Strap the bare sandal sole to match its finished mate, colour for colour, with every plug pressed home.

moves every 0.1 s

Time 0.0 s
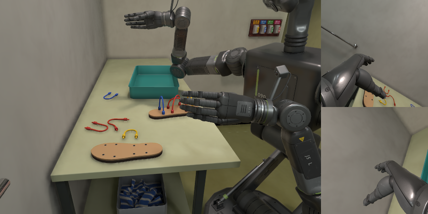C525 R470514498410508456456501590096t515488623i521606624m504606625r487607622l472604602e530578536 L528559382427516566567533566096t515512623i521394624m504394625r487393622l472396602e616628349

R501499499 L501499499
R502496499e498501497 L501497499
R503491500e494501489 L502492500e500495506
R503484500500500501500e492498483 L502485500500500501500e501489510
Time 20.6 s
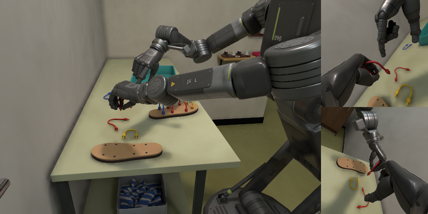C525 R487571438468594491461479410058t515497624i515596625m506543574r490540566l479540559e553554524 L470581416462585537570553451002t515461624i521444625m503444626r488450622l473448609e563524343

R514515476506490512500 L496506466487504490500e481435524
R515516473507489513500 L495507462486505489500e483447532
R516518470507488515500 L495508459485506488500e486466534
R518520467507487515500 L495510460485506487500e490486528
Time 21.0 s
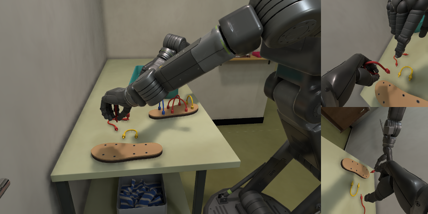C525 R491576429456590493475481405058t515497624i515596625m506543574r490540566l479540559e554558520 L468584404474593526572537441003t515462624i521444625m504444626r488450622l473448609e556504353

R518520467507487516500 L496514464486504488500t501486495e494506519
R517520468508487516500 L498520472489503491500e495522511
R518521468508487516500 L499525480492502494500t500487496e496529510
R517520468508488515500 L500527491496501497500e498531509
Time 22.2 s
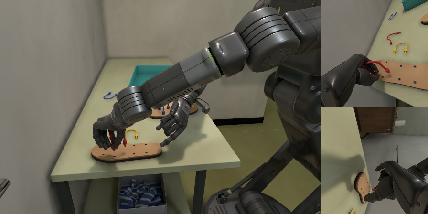C525 R504602403424564488516500401058t515497624i515596625m506543574r490540566l479540559e561569505 L467601389490599509572513432003t515462625i521444625m504444626r488450622l473448609e554519360

hold
hold
hold
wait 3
R500499501 L501498502
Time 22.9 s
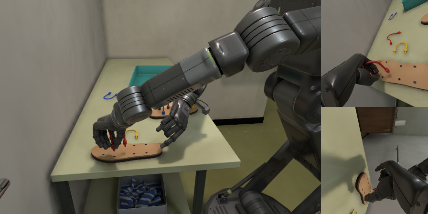C525 R504603403424564488516500401058t515497624i515596625m506543574r490540566l479540559e561569505 L467601389490599509572513432003t515462625i521444625m504444626r488450622l473448609e555519360

hold
hold
R501498501
hold
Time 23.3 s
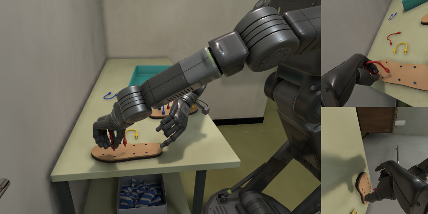C525 R503603403424564488516500401058t515497624i515596625m506543574r490540566l479540559e561569505 L467601389490599509572513432003t515462625i521444625m504444626r488450622l473448609e554519361

R501499501 L502499500
R499503500
R497507500 L502500500499499501500
R495513499 L501501501499498501500e503503495
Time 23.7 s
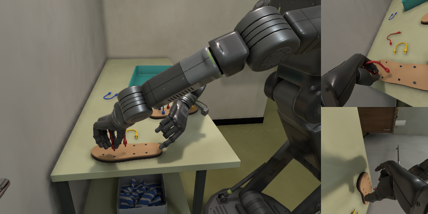C525 R502605403424564488516500401058t515497624i515596625m506543574r490540566l479540559e561569505 L467601389490599509572513432003t515462625i521444625m504444626r488450622l473448609e555518360

R493518499 L502503501499497502500e502503493
R492521499 L502503501499496503500
R492519499 L502503501499496503500
R494514499 L502502501
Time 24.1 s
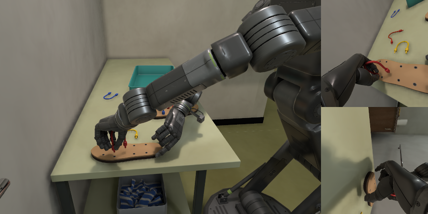C525 R499612402424564488516500401058t515497624i515596625m506543574r490540566l479540559e561570503 L467603390486599507575515436003t515462625i521444625m504444626r488450622l473448609e555518358

R496509500 L501501500500498502500
R499504500 L501500501
hold
R501499500
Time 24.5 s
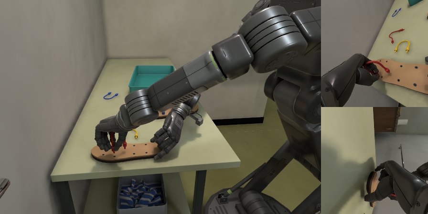C525 R498614402424564488516500401058t515497624i515596625m506543574r490540566l479540559e561570502 L467603390485599507576516436003t515462625i521444625m504444626r488450622l473448609e556518357

hold
hold
Rt500505500i500495500 Le501505498
L502500500
Rt500504500i500496500 L502502500499500501500
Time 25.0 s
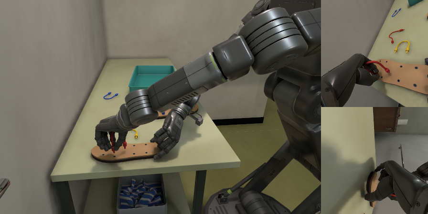C525 R498614402424564488516500401052t515501625i515592626m506543574r490540566l479540559e561570502 L467603390485599507576516436003t515462625i521444625m504444626r488450622l473448609e556519356

R501500500t500504500i500496500 L502502501499500502500
Rt500504500i500496500 L501502501499500503500
R501501501t500504500i500496500 L501502501
Rt500504500i500496500 L501501500500500502500
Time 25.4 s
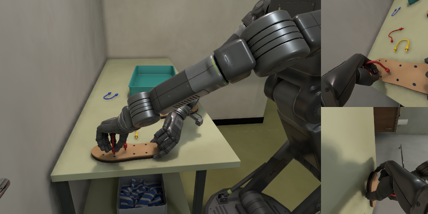C525 R498615402424564488516500401045t515506625i515588625m506543574r490540566l479540559e561571501 L467605390482598506575517436003t515462625i521444625m504444626r488450622l473448609e556520355

R501500501t500504500i500501500 L501500501i499507498m501508496
R501500501t500504500i500501500
Rt500504500
Rt500502500i500497500
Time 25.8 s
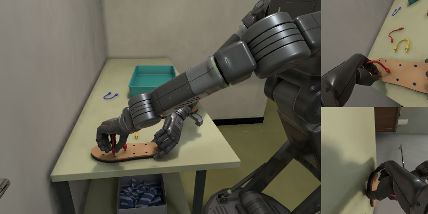C525 R498615402424564488516500401042t515509624i515588625m506543574r490540566l479540559e561571501 L467605390481598506575518436003t515462625i521444625m504444626r488450622l473448609e557521355

Rt500509500i500489500m500500498r500500498l500500499 L502499500
Rt501517498i501482499m500500497r500500497l500500497
Rt501519498i501480499m500500497r500500497
Rt502521497i502479498m500500497r500500497l501500498
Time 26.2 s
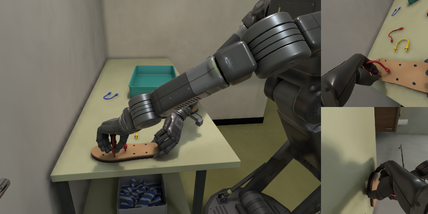C525 R498615402424564488516500401038t515512624i515585626m506544571r490540563l479540556e561571501 L467605390481598506575518436003t515462625i521444625m504444626r488450622l473448609e557521355

Ri502479498m500500497r500500497l501501498 L501499501
Rm500500497l500501498 L501500501499500500500
Rt501520497m500500497r500500497l500500498 L501501501
Rm500500497l500500498 L501502501
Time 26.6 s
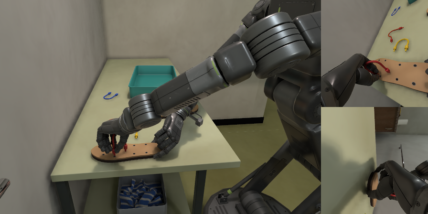C525 R498615402424564488516500401037t515513624i515585626m507544567r490540560l479540554e561571501 L467606390481598505575518436003t515462625i521444625m504444626r488450622l473448609e557521355

Rm500500497r500501497l500501498 L501502501
L501503501
Rm500501498l500501498 L501502500
Rr499501499 L501502500
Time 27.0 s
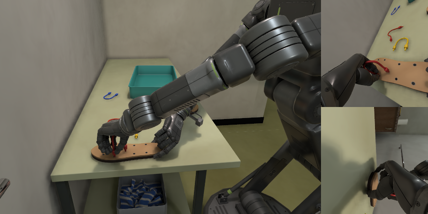C525 R498615402424564488516500401036t515513624i515585626m507544564r490541557l478541552e561571501 L467607390481598505575518436003t515462625i521444625m504444626r488450622l473448609e557522356

hold
hold
Rm500501499r500501499
hold
hold
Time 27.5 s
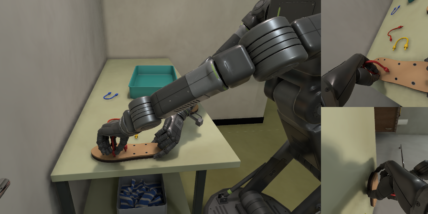C525 R498615402424564488516500401037t515513624i515585626m506545563r490542556l478542551e561571501 L467607390481598505575518436003t515462625i521444625m504444626r488450622l473448609e557523356

L501500501498500499500
L501501502496500499500e497499507
L501503503495500499500e498502507
L502506503497500499500t500486495
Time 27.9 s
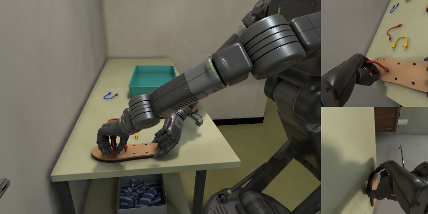C525 R498615402424564488516500401037t515513624i515585626m506546563r490543556l478542551e561571501 L467608390482598501575514435003t515462625i521444625m504444626r488450622l473448609e556522357

L503508501t501484494i499509497
L504511500499501499500t501482493i499510496m501509496
L504513501
L504514501500501498500
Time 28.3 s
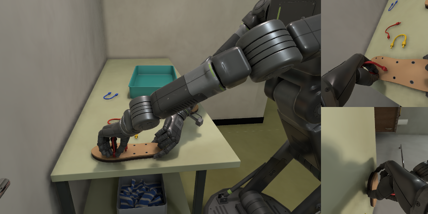C525 R499615402424564488516500401037t515513624i515585626m506546563r490543556l478542551e561570501 L467610390483598500575513435002t515461624i520445625m504444625r488450622l473448609e556524359

L505515501
L506518502t502480492m500507497
L506519502
hold
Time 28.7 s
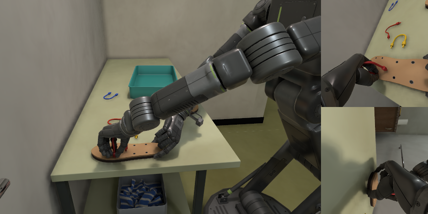C525 R499615402424564488516500401037t515513624i515585626m506546563r490543556l478542551e561570501 L467610390483599501575513435002t515460624i520444625m504443626r488450622l473448609e556526359

R500499499500499500500 L504514502e503511501
L503508501e502507498
L501504501500500499500e502504497
L501500501500500500500e501501497
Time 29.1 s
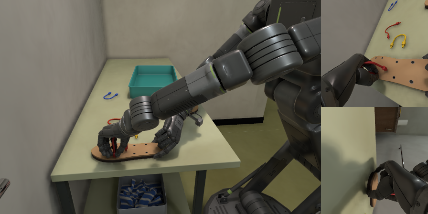C525 R499615402424564488516500401038t516513624i515584626m506546563r490543556l478542551e561570501 L467610390483599500575513435002t515460624i520444625m503443625r488450622l473448609e556526358

L501500501
hold
hold
hold
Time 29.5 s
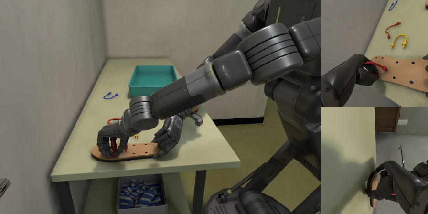C525 R498615402424564488516500401038t516512624i515584626m506546563r490543556l478542551e561570501 L467610390483599500575513435002t515461624i520444625m503443626r488450622l473448609e557526358

hold
L501499500
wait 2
L501499501
hold
L501499500
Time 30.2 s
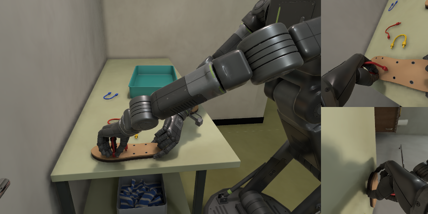C525 R498615402424564488516500401038t516512624i515584626m506546563r490543556l478542551e561570501 L467610390483599500575513435002t515461624i520444625m503443626r488450622l473448609e557525357

hold
hold
hold
L501500501t501490497i500505499m501504499
L502501501t499500500i500501500m500501500
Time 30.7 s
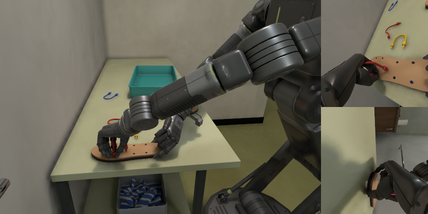C525 R498615402424564488516500401038t516513624i515584626m506546563r490543556l478542551e561570501 L467610390483599500575513435003t515461624i520444625m504443626r488450622l473448609e557525357

Lt500501500i500499500m500499500r500499500l500499500
L502501500t500501500i500498500m500498500r500498500l500498500
L501500500t500501500i500497500m500497500r500497500l500497500
L501497500t500502500i500497500m500497500r500496500l500496500
L501489501t500510499i500491499m500492499r500487500l499489500
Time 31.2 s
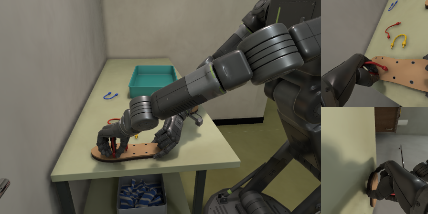C525 R498615402424564488516500401038t516512624i515584626m506546563r490543556l478542551e561570501 L467610390483599500575513435009t515464625i521441626m503440626r488447622l473445609e557525357

L501479501t500512499i500490499m500491499r500489500l500485500
L501467500t500508500i500493500m501494500l499489500
R501499501 L502460500i500498501r500494500l500494500
L501457500
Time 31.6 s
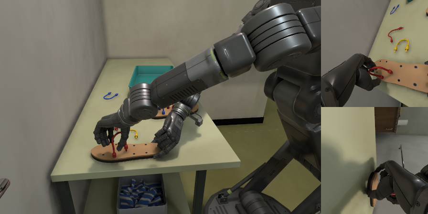C525 R498615402424564488516500401038t516513624i515584626m506546563r490543556l478542551e561570501 L467600390483599500575513435028t515474624i521432625m504432625r488435622l472431609e556515354

L501461501
L501470501
L501480501
L501489501
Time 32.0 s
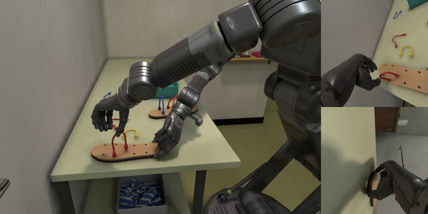C525 R498615402424564488516500401038t516513624i515584626m506546563r490543556l478542551e561570502 L467588390483599500575513435027t515474624i521432626m504432625r487432622l472430609e557505353

hold
L501498500
hold
hold
L504499502500501500500
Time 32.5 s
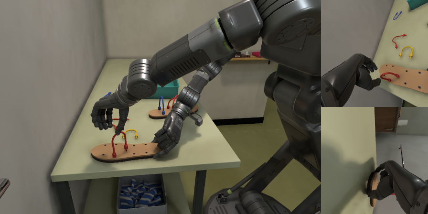C525 R498615402424564488516500401038t516513624i515584626m506546563r490543556l478542551e561570502 L467587390483599500575513435027t515474624i521432626m504432625r487432622l472430609e557504352

L507499505501503499500
L512500509502506498500
L516503512502509497500
L517510513503511496500
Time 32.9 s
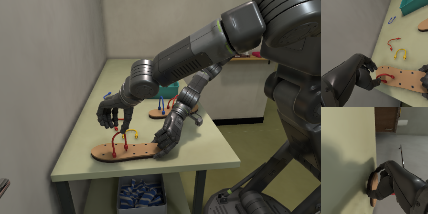C525 R498615402424564488516500401038t515513624i515584626m506546563r490543556l478542551e561570502 L472588394486599504569512429027t515474624i521432626m504432625r487432622l472430609e557505351

L516517511503512496500
Rt499519497 L512525507503510496500
L507527504502508497500
L503528502501505498500
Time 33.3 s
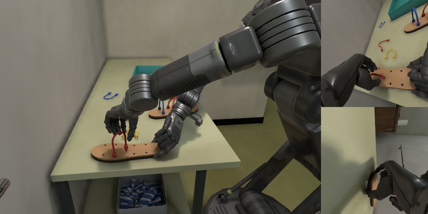C525 R498615402424564488516500401038t515512624i515584626m506546563r490543556l478542551e561570502 L475598396492599509560512421027t515474624i521432626m504432625r487432622l472430609e558515351

L502525501501503499500
L501520501
L501514501
L501508501
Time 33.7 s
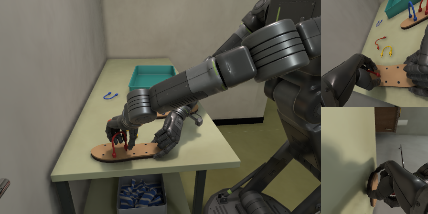C525 R498615402424564488516500401038t515512624i515584626m506546563r490543556l478542551e561570502 L476605396493599509559512420027t515474624i521432626m504432625r487432622l472430609e557523354

L501505501
hold
hold
hold
L502499500500501500500t500497500i500504500m500503500r500503500l500503500
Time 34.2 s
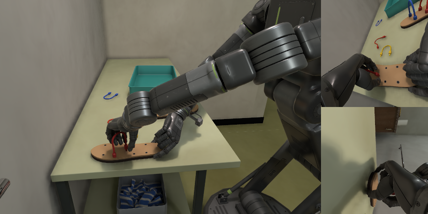C525 R498615402424564488516500401038t515512624i515584626m506546563r490543556l478542551e561570502 L475606397493599509559512420027t515474624i521432626m504432625r487432622l472430609e557525355

Lt500495500i500506500m500505500r500505500l500505500
Lt500495500i500506500m500505500r500505500l500505500
Lt500495500i500506500m500505500r500505500l500506500
L502499500t500496500i500506500m500505500r500505500l500506500
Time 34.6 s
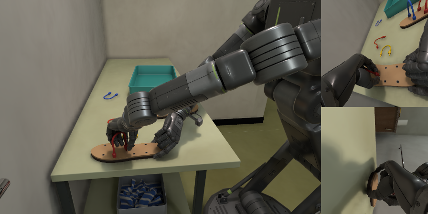C525 R498615402424564488516500401038t515512624i515584626m506546563r490543556l478542551e561570502 L476606396493599510559512420014t515468624i521440626m504438626r487438622l472437609e557525355

Rt501520497 Lt500496500i500506500m500505500r500505500l501506500
Lt500496500i500507500m500506500r500506500l501506500
Lt500496500i500501499m500506500r500506500l500506500
Lt500499500m500506500r500506500l500505500
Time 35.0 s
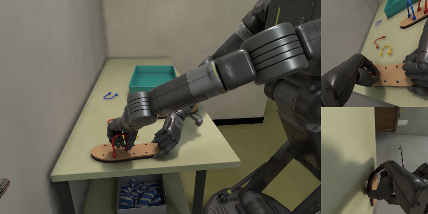C525 R498615402424564487516500401038t515513624i515584626m506546563r490543556l478542551e561570502 L476606396493599510559512420006t515465625i521445626m504444626r487446622l472445610e558525355

Lt500494498i500506498m500501499r500507500l500506500
Lt501485494i500511497m500503497
Lt501481493i499513496m500505497
hold
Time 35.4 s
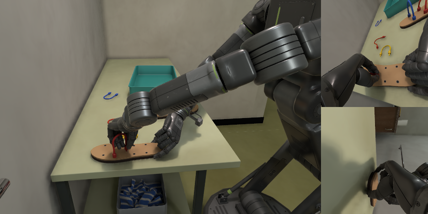C525 R498615402424564487516500401038t515513624i515584626m506546563r490543556l478542551e561570502 L476606396493599510559512420002t515463624i521447625m504444626r487452622l472449610e558525355

Lt501489496i499508497m500504498
Lt501494499i500506499m500502499r500501500
hold
L501498501m501503499l500502499
